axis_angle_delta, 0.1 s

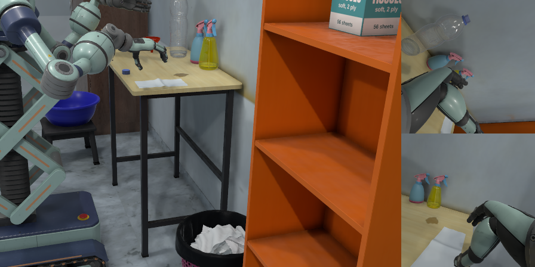R 532 -168 862, 41 36 -84, 91 -7 41, 76, tips 15 1 124, 21 92 125, 4 93 125, -12 93 122. L 566 208 1049, 18 -98 13, -93 -12 35, 96, tips 15 12 123, 21 -106 124, 4 -106 125, -13 -107 122. Camera 83 -1925 1265, 33 88 -35, 94 -34 3

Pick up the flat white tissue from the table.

right position: 0.9 2.0 -0.9; rotation: -0.89 0.41 0.21 4.9; gripper: 7.6; thumb: 0.0 0.0 0.0; index: 0.0 0.1 0.1; middle: 0.0 0.0 0.0; ring: 0.0 0.0 0.0
left position: 0.0 0.0 0.0; rotation: -0.35 -0.88 -0.31 0.1
